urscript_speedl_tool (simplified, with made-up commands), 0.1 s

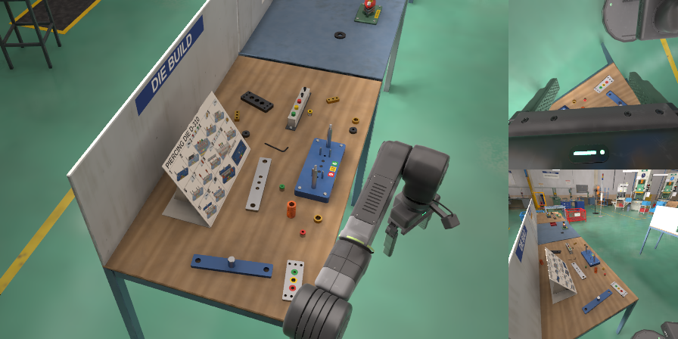R 331 984 734, 0 100 0, -78 0 -63, 110. Base. Camera 1493, -1 72 70, 100 2 0

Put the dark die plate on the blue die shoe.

speedl(in_tool([0.003, 0.001, -0.001, 0.00, 0.00, 0.00]), a=5)
rq_move(0)
set_base([-0.125, -0.309, 0.38])
